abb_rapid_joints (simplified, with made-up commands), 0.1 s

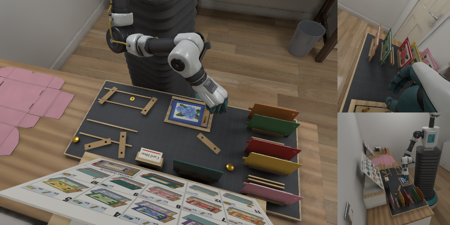R joints 7 24 108 25 -72 8, 490 -323 110, 6 8 -99, 100 1 6, 12, tips 16 35 123, 23 61 125, 6 61 124, -10 40 65, -21 39 59. Torso joints 428. Base. Camera 621 -739 725, -34 41 -85, 80 60 -3
MoveAbsJ [7.0,23.8,107.6,24.5,-71.9,8.4], v10, fine, tool0;
g_MoveTo 11.6;
Set_thumb [15.7,34.7,123.0];
Set_index [23.0,61.4,124.5];
Set_middle [6.1,61.3,124.4];
Set_ring [-10.0,40.2,65.3];
Set_little [-21.4,38.8,59.0];
Set_torso [428.2];
Set_base [0.0,0.0,0.0];

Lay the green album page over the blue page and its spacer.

MoveAbsJ [8.7,20.3,107.3,17.8,-72.0,17.9], v300, fine, tool0;
g_MoveTo 18.1;
Set_thumb [15.2,30.2,123.7];
Set_index [23.3,63.4,125.9];
Set_middle [6.1,64.0,124.7];
Set_ring [-10.1,40.4,66.3];
Set_little [-21.4,38.8,60.1];
